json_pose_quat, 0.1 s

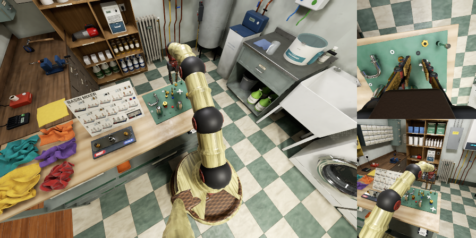R 814 -106 119, -2 1 -100, 0 -100 -1, 34. Base. Camera 46 164 860, 46 -19 -87, -38 -93 0
{"arm": {"position": [0.814, -0.106, 0.119], "rotation": [0.004, -1.000, 0.001, 0.008], "gripper": 0.034}, "base": [0.000, 0.000, 0.000]}

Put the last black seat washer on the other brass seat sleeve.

{"arm": {"position": [0.819, -0.114, 0.113], "rotation": [0.000, -1.000, 0.001, 0.002]}}
